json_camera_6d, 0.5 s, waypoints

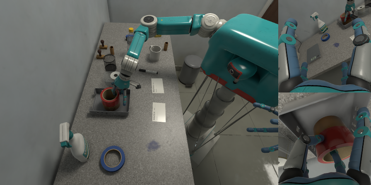R -119 6 848, -35 66 67, -81 15 -57, 12, tips 0 -11 122, 80 0 120, 0 15 124, -80 0 121. L 396 110 485, -97 -3 22, 11 -92 37, 126, tips 0 73 123, 73 0 123, 0 -73 123, -73 0 123. Camera 768, 2 -60 -80
{"right": {"position": [-0.119, 0.006, 0.848], "rotation": [0.478, 0.734, -0.482, -0.808, 0.151, -0.570], "gripper": 0.012, "thumb": [0.000, -0.011, 0.122], "index": [0.080, 0.000, 0.120], "middle": [0.000, 0.015, 0.124], "ring": [-0.080, 0.000, 0.121]}, "left": {"position": [0.396, 0.110, 0.485], "rotation": [-0.197, -0.386, -0.901, 0.110, -0.922, 0.371], "gripper": 0.126, "thumb": [0.000, 0.073, 0.123], "index": [0.073, 0.000, 0.123], "middle": [0.000, -0.073, 0.123], "ring": [-0.073, 0.000, 0.123]}}

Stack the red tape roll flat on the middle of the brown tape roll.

{"right": {"position": [-0.118, 0.001, 0.841], "rotation": [0.478, 0.734, -0.481, -0.807, 0.152, -0.570], "gripper": 0.064, "thumb": [0.000, -0.041, 0.123], "index": [0.091, 0.000, 0.113], "middle": [0.000, 0.042, 0.123], "ring": [-0.089, 0.000, 0.114]}, "left": {"position": [0.396, 0.110, 0.485], "rotation": [-0.197, -0.387, -0.901, 0.110, -0.922, 0.372], "gripper": 0.126, "thumb": [0.000, 0.073, 0.123], "index": [0.073, 0.000, 0.123], "middle": [0.000, -0.073, 0.123], "ring": [-0.073, 0.000, 0.123]}}
